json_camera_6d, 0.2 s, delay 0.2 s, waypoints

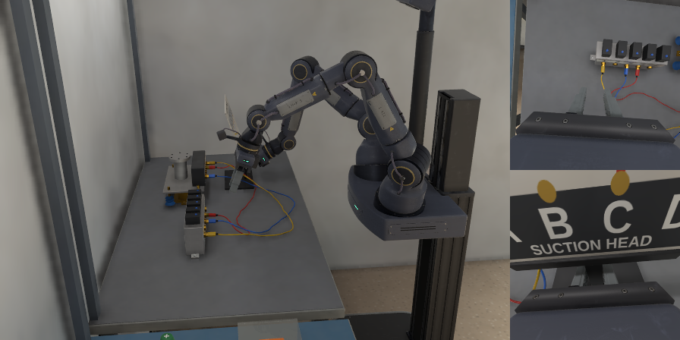R -57 -12 2174, -85 50 15, -6 -37 93, 24. L -65 47 1562, -34 88 33, -7 -37 92, 32. Base. Camera 1715, -3 -93 -38
{"right": {"position": [-0.057, -0.012, 2.174], "rotation": [-0.519, -0.781, -0.348, -0.060, -0.372, 0.926], "gripper": 0.024}, "left": {"position": [-0.065, 0.047, 1.562], "rotation": [-0.939, -0.286, -0.189, -0.072, -0.374, 0.925], "gripper": 0.032}, "base": [0.000, 0.000, 0.000]}

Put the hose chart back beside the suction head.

{"right": {"position": [-0.057, -0.013, 2.173], "rotation": [-0.514, -0.786, -0.344, -0.059, -0.368, 0.928], "gripper": 0.050}, "left": {"position": [-0.065, 0.046, 1.562], "rotation": [-0.939, -0.286, -0.189, -0.071, -0.375, 0.924], "gripper": 0.032}, "base": [0.001, 0.000, 0.001]}
